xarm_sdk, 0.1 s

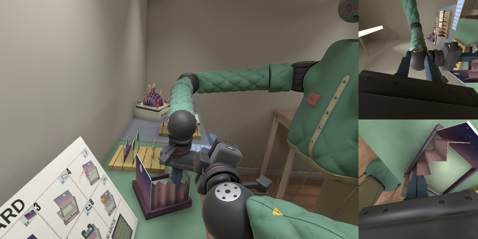R 648 123 98, 0 -1 -100, 95 -31 0, 0. L 586 233 299, -1 -100 4, 29 -4 -95, 30. Camera 694 681 519, -6 -94 -33, -100 3 8
right.set_servo_cartesian([648.5, 122.6, 98.4, -179.8, 0.4, 72.1])
right.set_gripper_position(0)
left.set_servo_cartesian([585.6, 233.0, 299.3, -87.5, 17.2, -179.9])
left.set_gripper_position(232)

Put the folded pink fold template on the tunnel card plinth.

right.set_servo_cartesian([648.5, 123.5, 97.9, -179.8, 0.5, 63.6])
right.set_gripper_position(101)
left.set_servo_cartesian([585.6, 233.0, 299.2, -87.5, 17.1, -179.9])
